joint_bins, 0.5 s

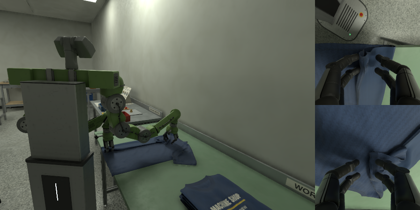R joints 50 12 40 63 140 144 8, 455 -534 858, 24 13 -96, 29 94 20, 36, tips 19 -26 147, 18 26 146, -18 26 147, -18 -27 146. L joints -65 -36 76 76 108 149 33, 262 -90 852, 17 4 -98, 81 56 17, 36, tips 18 26 146, 18 -26 147, -18 -26 146, -18 26 147. Torso joints 656. Base. Camera -813 -521 1435, 97 7 -22, 8 -100 3

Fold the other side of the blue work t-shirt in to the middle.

125 118 152 133 99 152 134 73 128 128 128 128 128 128 128 128 128 128 128 128 123 116 146 137 118 137 123 74 128 128 128 128 128 128 128 128 128 128 128 128 128 128 128 128
